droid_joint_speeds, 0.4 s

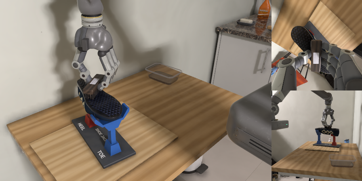R joints -59 33 -37 97 5 66 137, 546 298 237, 2 1 -100, -77 -63 -2, 28, tips 0 -28 176, 30 22 178, 0 23 177, -30 24 177. Torso joints 783. Base. Camera -90 613 588, 70 -52 -49, -60 -80 -1

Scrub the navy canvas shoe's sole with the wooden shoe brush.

[0.38, 0.32, 0.06, -0.63, -0.04, 0.35, -0.26, 0.91, 0.000, 0.000, 0.000, 0.000, 0.000, 0.000, 0.000, 0.000, 0.000, 0.000, 0.000, 0.000, 0.000, 0.000, 0.000, 0.000]
